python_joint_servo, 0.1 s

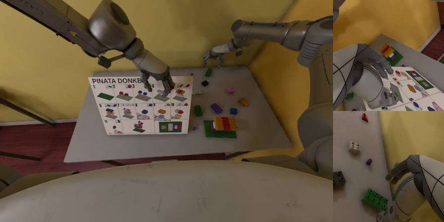R joints 76 56 -93 61 138 -45 -62, 754 -352 71, 0 0 -100, 50 87 0, 73, tips 11 6 134, 26 96 136, 7 95 135, -11 43 71. L joints 128 49 -137 127 8 20 73, 415 9 256, 0 0 -100, 31 95 0, 42, tips 14 -22 134, 26 -80 135, 7 -80 135, -11 -43 71. Torso joints 690. Base. Camera 123 -6 611, 49 -3 -87, -7 -100 0
right.servo_j([1.334, 0.976, -1.618, 1.062, 2.404, -0.791, -1.083])
right.gripper.move(0.073)
right.move_thumb(0.011, 0.006, 0.134)
right.move_index(0.026, 0.096, 0.136)
right.move_middle(0.007, 0.095, 0.135)
right.move_ring(-0.011, 0.043, 0.071)
left.servo_j([2.228, 0.850, -2.394, 2.223, 0.143, 0.352, 1.282])
left.gripper.move(0.042)
left.move_thumb(0.014, -0.022, 0.134)
left.move_index(0.026, -0.080, 0.135)
left.move_middle(0.007, -0.080, 0.135)
left.move_ring(-0.011, -0.043, 0.071)
torso.move(0.690)
base.move(0.000, 0.000, 0.000)

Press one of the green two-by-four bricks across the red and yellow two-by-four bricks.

right.servo_j([1.283, 0.982, -1.525, 1.078, 2.310, -0.809, -1.039])
right.move_index(0.026, 0.096, 0.135)
right.move_ring(-0.011, 0.044, 0.071)
left.servo_j([2.221, 0.847, -2.392, 2.223, 0.142, 0.346, 1.280])
left.move_thumb(0.014, -0.021, 0.134)
torso.move(0.693)
